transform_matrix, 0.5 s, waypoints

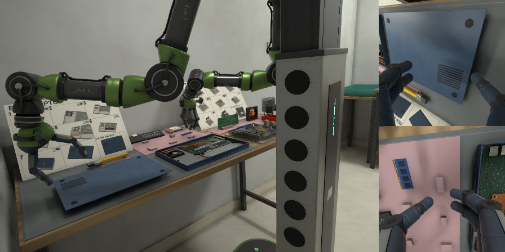R 449 -48 65, 5 -1 -100, -98 17 -5, 27, tips 0 -23 145, 12 21 147, -12 21 147. L 366 556 98, -9 -47 -88, 15 87 -48, 96, tips 0 57 145, 12 -56 146, -12 -55 146. Base. Camera -351 770 343, 68 -69 -24, -73 -68 -9
right matrix: -0.170 -0.984 0.047 0.449 -0.986 0.169 -0.006 -0.048 -0.002 -0.048 -0.999 0.065; gripper: 0.027; thumb: 0.000 -0.023 0.145; index: 0.012 0.021 0.147; middle: -0.012 0.021 0.147
left matrix: -0.985 0.150 -0.087 0.366 0.173 0.867 -0.468 0.556 0.005 -0.476 -0.879 0.098; gripper: 0.096; thumb: 0.000 0.057 0.145; index: 0.012 -0.056 0.146; middle: -0.012 -0.055 0.146
base: 0.000 0.000 0.000

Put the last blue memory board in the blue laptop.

right matrix: -0.163 -0.987 0.000 0.528 -0.987 0.163 0.005 -0.098 -0.005 0.001 -1.000 0.060; index: 0.012 0.021 0.146
left matrix: -0.985 0.150 -0.087 0.366 0.173 0.866 -0.468 0.556 0.005 -0.476 -0.879 0.098; thumb: 0.000 0.058 0.145; middle: -0.012 -0.056 0.146
